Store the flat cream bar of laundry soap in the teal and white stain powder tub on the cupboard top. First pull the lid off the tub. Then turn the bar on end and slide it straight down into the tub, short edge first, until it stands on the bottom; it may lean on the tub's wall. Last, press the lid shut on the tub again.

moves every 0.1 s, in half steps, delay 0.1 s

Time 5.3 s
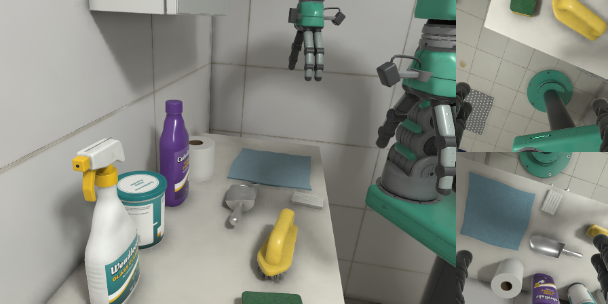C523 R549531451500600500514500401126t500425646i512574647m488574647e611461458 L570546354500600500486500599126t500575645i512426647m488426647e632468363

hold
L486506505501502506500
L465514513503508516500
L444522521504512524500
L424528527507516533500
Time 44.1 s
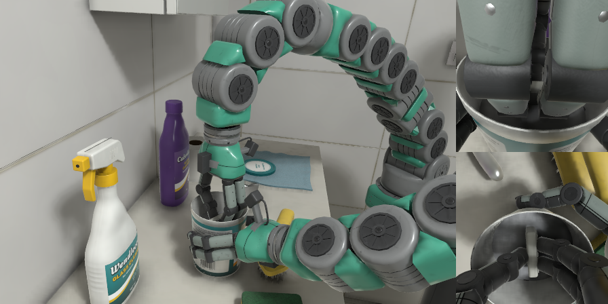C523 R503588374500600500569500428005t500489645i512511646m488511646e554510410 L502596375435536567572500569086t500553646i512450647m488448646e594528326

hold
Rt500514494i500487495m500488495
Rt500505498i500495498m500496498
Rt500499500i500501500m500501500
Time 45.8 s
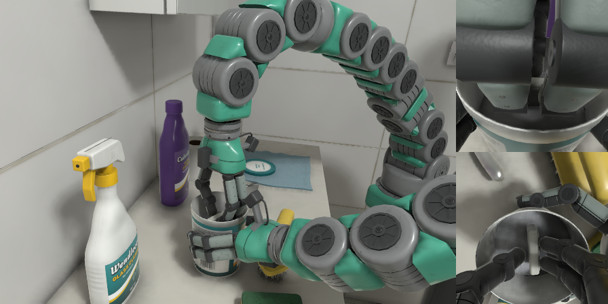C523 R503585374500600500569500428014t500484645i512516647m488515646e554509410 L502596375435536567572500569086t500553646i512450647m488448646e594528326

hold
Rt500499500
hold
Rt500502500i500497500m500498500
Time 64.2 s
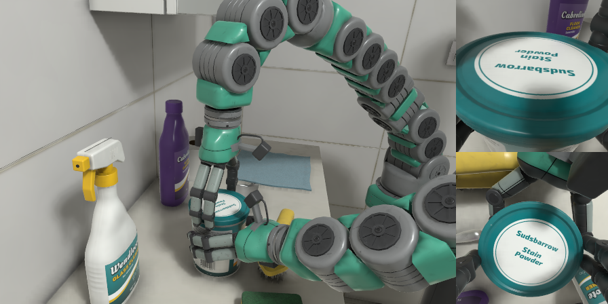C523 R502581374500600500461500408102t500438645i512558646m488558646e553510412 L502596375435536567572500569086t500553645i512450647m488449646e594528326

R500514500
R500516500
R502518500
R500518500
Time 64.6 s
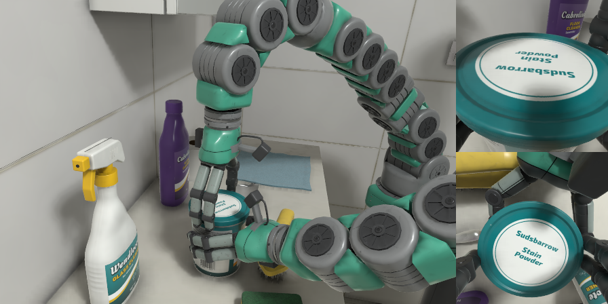C523 R502581374499600500461500408103t500438645i512558646m488557646e553510412 L502596375435536567572500569086t500553645i512450647m488449646e594528326

hold
R500516500
hold
hold
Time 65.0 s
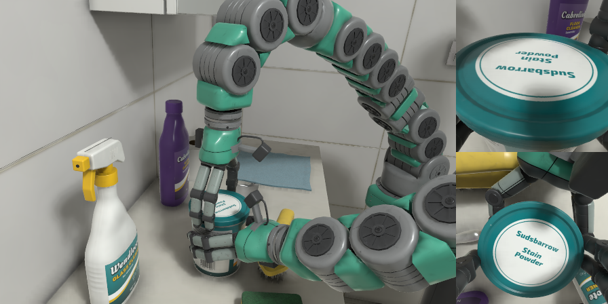C523 R502581374499600500461500408102t500438645i512558646m488558646e553509412 L502596375435536567572500569086t500553645i512450647m488449646e594528326

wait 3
R500512500t500525501i500481501m500481501
R500508500t500508501i500493501m500493501
R500506500t500499500i500501500m500501500 Lt500477499i500518499
R500502500t500499500
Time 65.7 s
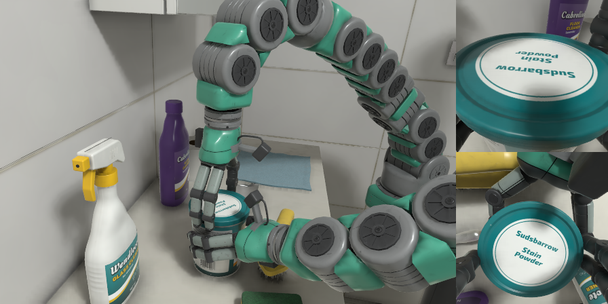C523 R502581374500600500461500408104t500437645i512559646m488558646e553510412 L502596375435536567572500569086t500553645i512450647m488449646e594528326

Rt500499500i500502500m500502500
R500496500t500499500i500502500m500502500
R500474502498500504500t500496500i500506500m500506500
R503448508497500510500t500494500i500508500m500509500
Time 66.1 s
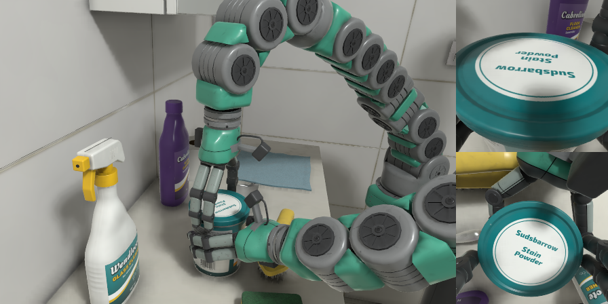C523 R502580374499600500461500408109t500435645i512561646m488560646e552510412 L502596375435536567572500569086t500553645i512450647m488449646e594528326

R512426523495496513500m500507500
R522418542497488510500t500499501i500503500
R537434571500480504500
R551454594502474498500 L498498500
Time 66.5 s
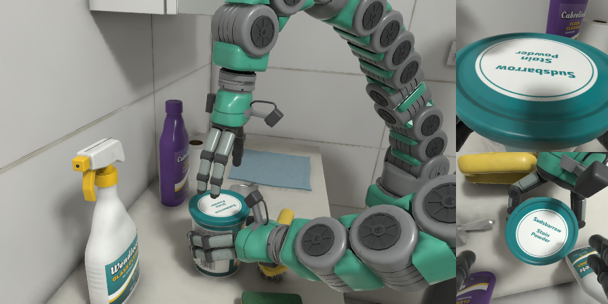C523 R505566381492600497466494406121t500430645i512568646m488568646e561498417 L502596375436536567572500569086t500553645i512450647m488449646e594528326

R558462605503472494500 L492488505500498500500
R556464603505472491500 L485478509500496500500
R553468597505474491500 L470480519500492500500
R548472588505476493500 L454488526500486500500
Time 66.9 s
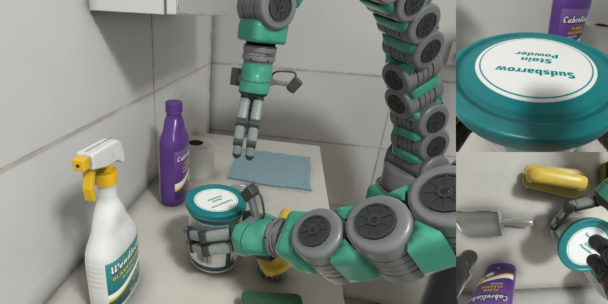C523 R517558402495600497485497401120t500431646i512568646m488568646e575483430 L500593376434536566571500570086t500553645i512450647m488449646e594527327

R541478576505480493500 L443496535500482500500
R534478565505482493500 L437500538500480502500
R527484552503486494500 L433500540500482502500
R522488538504488496500 L431500537500482500500
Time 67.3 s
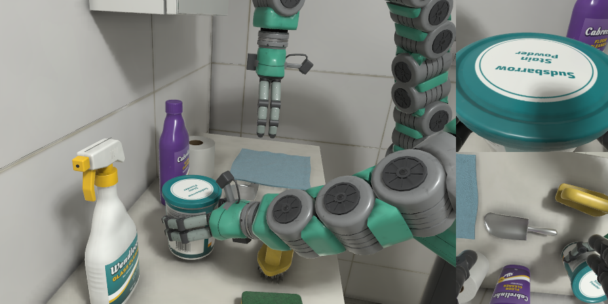C523 R525553417498600499499499400120t500431646i512568646m488568646e584476440 L488592383427536559563500578086t500553645i512450647m488449646e589528336

R512494521 L431498533498482500500
R505498508 L432500528500484500500
L438502520500486500500
L443502513498490502500
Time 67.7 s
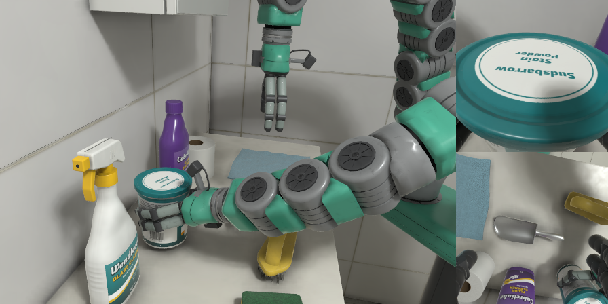C523 R528552421500600500503500400120t500431646i512568646m488568646e586474443 L475592389423536552556499583086t500553645i512450647m488449646e581531349

L455504512498492502500
L463508510500494502500
L476514506
L490518503500496500500
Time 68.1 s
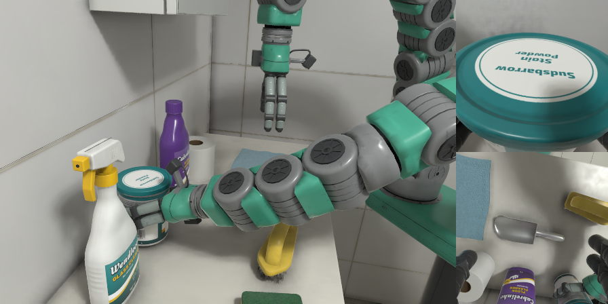C523 R527552421500600500503500400120t500431646i512568646m488568646e586474443 L464594392420536548551500586086t500553645i512450647m488449646e574535356

L498512500
hold
hold
Lt500481500i500514500m500516500
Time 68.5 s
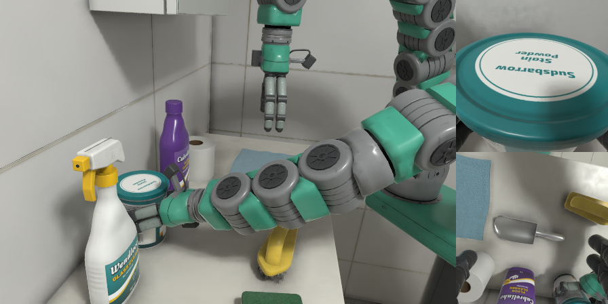C523 R527552421500600500503500400120t500431646i512568646m488568646e586474443 L463596392419536547550500587086t500553645i512450647m488449646e573537357

L502500500t500493500i500505500m500506500
Lt500501500i500499500m500499500
L504500498t500501500i500499500m500499500
L504498498t500501500i500499500m500499500
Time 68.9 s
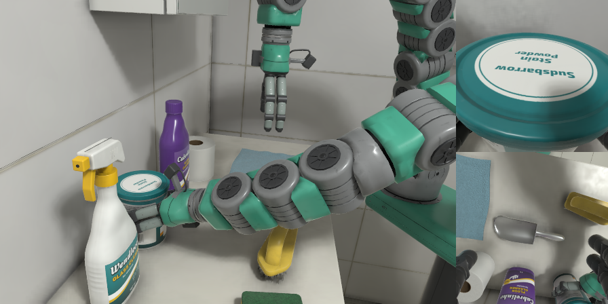C523 R527552421500600500503500400120t500431646i512568646m488568646e586474443 L463596392419536547550500587091t500555645i512448647m488446646e573537357

L508498497t500501500i500499500m500499500
L522494494t500504500i500496500m500496500
L539488488t500510500i500489500m500490500
L559476482t500515500i500482499m500484500
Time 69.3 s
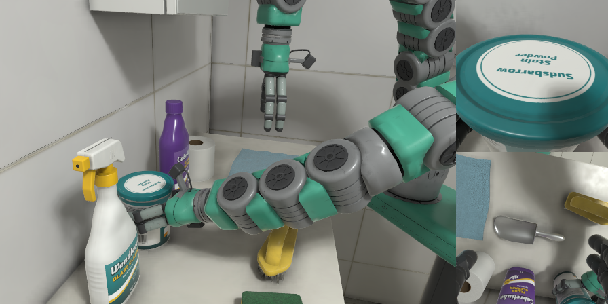C523 R527552421500600500503500400120t500431646i512568646m488568646e586474443 L467595391419536546550500587097t500558645i512445647m488443646e575536356

L572468477t500509500i500486499m500488500e558454452
L575458481t500506500i500493500m500494500e562448452
L569454481i500499500e558448456
L559454484t500501500i500501500
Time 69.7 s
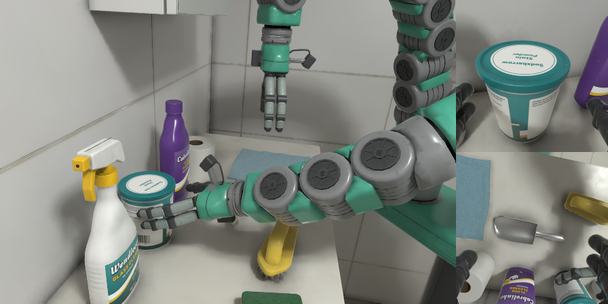C523 R527552421500600500503500400120t500431646i512568646m488568646e586474443 L479589387418535546549500587123t500569645i512429646m488430646e588528346

L548460481i500502500m500501500
L539466486
L527474487
L516484495
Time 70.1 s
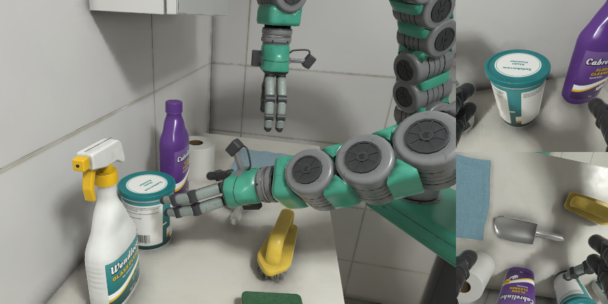C523 R527552421500600500503500400120t500431646i512568646m488568646e586474443 L491579385419536546549500587122t500570645i512431646m488431646e598520340

hold
L500500500500502500500
hold
hold
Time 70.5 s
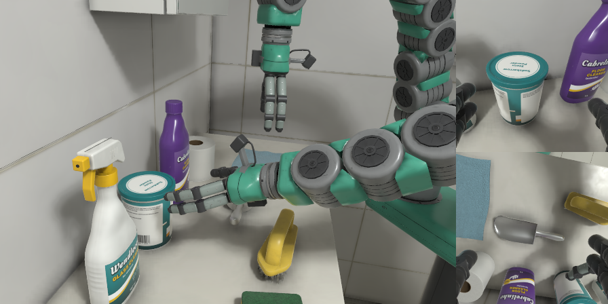C523 R527552421500600500503500400120t500431646i512568646m488568646e586474443 L492578384419536547550500587122t500570645i512432646m488431646e600518339

hold
hold
hold
hold
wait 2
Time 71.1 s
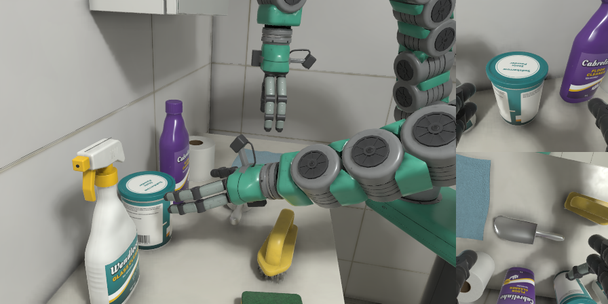C523 R527552421500600500503500400120t500431646i512568646m488568646e586474443 L492578384419536547550500586122t500570645i512432646m488431646e600518339

hold
hold
hold
hold
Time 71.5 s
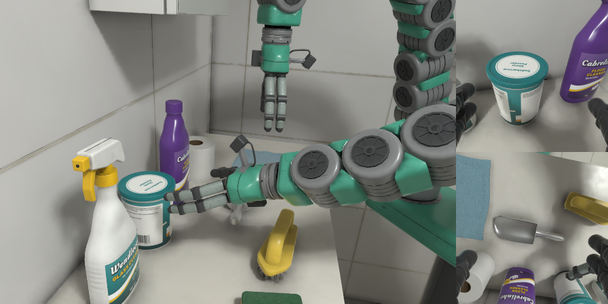C523 R527552421500600500503500400120t500431646i512568646m488568646e586474443 L492578384419536547550500587122t500570645i512432646m488431646e600518339

hold
hold
hold
hold
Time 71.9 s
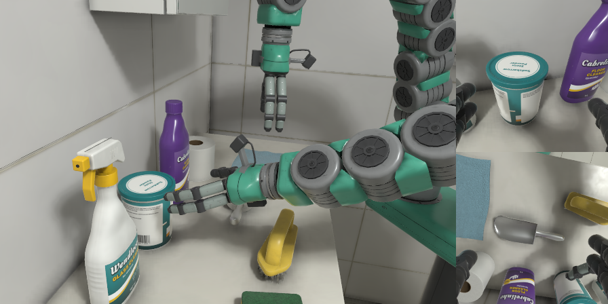C523 R527552421500600500503500400120t500431646i512568646m488568646e586474443 L492578384419536547550500586122t500570645i512432646m488431646e600518339

done
